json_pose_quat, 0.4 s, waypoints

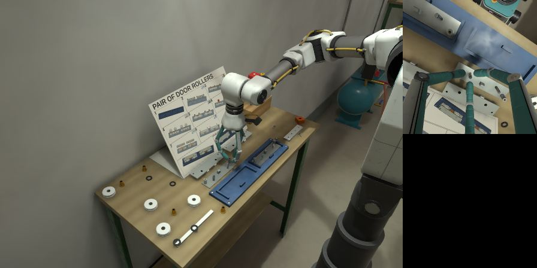R 465 -75 60, -1 2 -100, 10 99 2, 20, tips 0 -17 199, 14 8 199, -14 8 199. Base. Camera 57 681 801, 47 -65 -60, -82 -58 -1
{"arm": {"position": [0.465, -0.075, 0.060], "rotation": [0.006, -0.052, -0.999, -0.009], "gripper": 0.020, "thumb": [0.000, -0.017, 0.199], "index": [0.014, 0.008, 0.199], "middle": [-0.014, 0.008, 0.199]}, "base": [0.000, 0.000, 0.000]}

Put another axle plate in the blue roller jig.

{"arm": {"position": [0.489, -0.026, 0.046], "rotation": [0.000, -0.047, -0.999, -0.001]}}
